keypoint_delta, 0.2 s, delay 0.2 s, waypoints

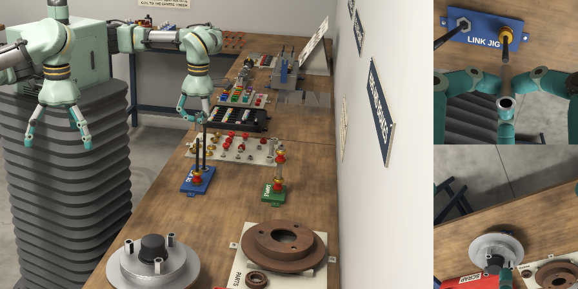R -356 493 1136, 0 100 0, 88 0 47, 142, tips 0 -82 147, 71 41 147, -71 41 147. L -41 558 1424, 0 100 0, 49 0 -87, 11, tips 0 14 131, 12 -6 132, -12 -6 132. Base. Camera 776, 1 40 91, 100 -3 0

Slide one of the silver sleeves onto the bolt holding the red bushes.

R500500501501500499500499501 L499525501495501509506501490t500491494i487507490m513507490 B500500500
